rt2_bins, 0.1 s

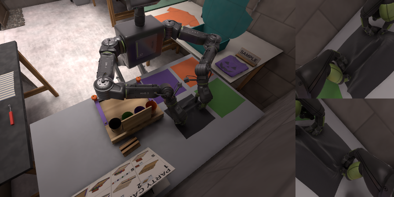R 577 -80 14, 1 0 -100, 97 26 1, 10, tips 16 39 122, 24 66 125, 6 62 124, -10 43 56, -22 42 51. L 565 96 15, 0 0 -100, -97 22 0, 27, tips 14 -21 125, 23 -71 125, 6 -56 126, -10 -40 66, -21 -39 60. Base. Camera 758 -413 725, -47 31 -83, 53 85 1

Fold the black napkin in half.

0 128 128 128 128 128 128 240 128 129 128 128 127 128 128 127 128 128 128 128 128 128 128 128 128 128 128 128 128 200 128 128 128 128 128 128 128 129 128 128 128 128 128 128 128 128 128 128
